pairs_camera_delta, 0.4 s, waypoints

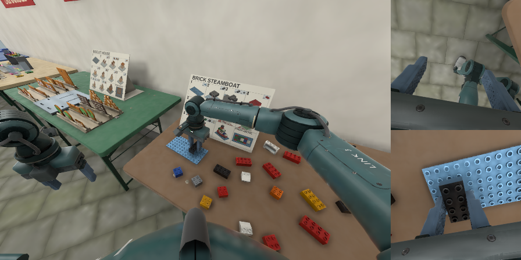R 0 76 594, -1 77 64, -81 -38 45, 31. L -367 155 396, 0 77 64, 96 -17 21, 85. Base. Head 0 40. Camera 1259, 0 -77 -64

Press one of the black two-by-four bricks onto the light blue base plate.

R: position x=-2 y=+8 z=+7 rotation rx=+0.5 ry=-0.2 rz=+0.4 grip=-11 | L: position x=+0 y=+0 z=+0
